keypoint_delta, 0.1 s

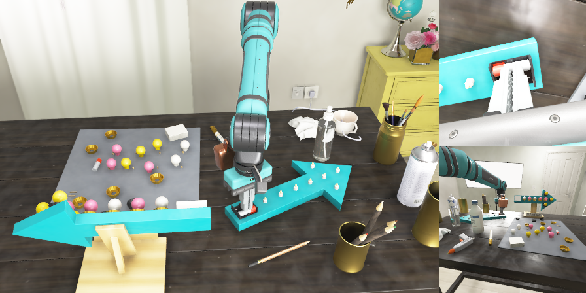R 65 779 788, 0 100 0, -87 0 -49, 3. Camera 834, 0 60 80, 100 0 0

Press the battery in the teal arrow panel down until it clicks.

R482470509504501503497501496
